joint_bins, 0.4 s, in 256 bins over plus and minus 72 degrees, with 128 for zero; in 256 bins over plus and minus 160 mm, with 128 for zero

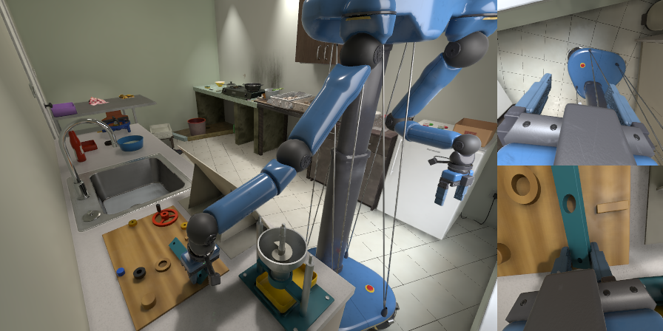R joints 70 40 39 -16 -77 89, 217 -772 25, -24 -11 -96, -41 91 0, 36. L joints -4 -38 136 0 -92 4, 228 204 76, 10 0 -100, 0 -100 0, 94. Torso joints 845. Base. Camera 718 -765 634, -85 26 -46, 30 95 -2

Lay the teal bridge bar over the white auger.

128 129 125 128 129 129 90 127 128 128 128 128 129 255 128 127 130 128
